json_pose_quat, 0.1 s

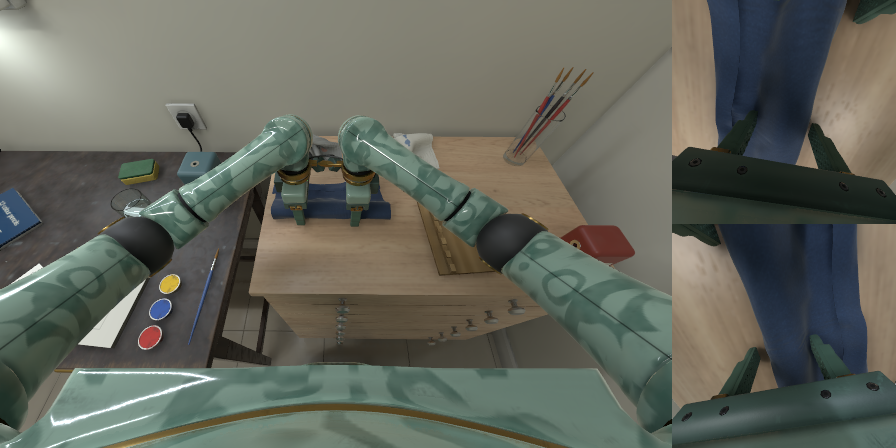R 500 -45 836, 0 0 -100, 100 0 0, 68. L 504 84 836, 1 0 -100, -100 1 -1, 68. Base. Head 0 58. Camera 143 0 1339, 53 0 -85, 0 -100 0
{"right": {"position": [0.500, -0.045, 0.836], "rotation": [0.002, -0.708, -0.706, 0.001], "gripper": 0.068}, "left": {"position": [0.504, 0.084, 0.836], "rotation": [0.004, -0.704, 0.711, -0.002], "gripper": 0.068}, "base": [0.000, 0.000, 0.000], "head": [0.001, 1.013]}

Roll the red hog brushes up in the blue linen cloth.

{"right": {"gripper": 0.065}, "left": {"gripper": 0.065}}
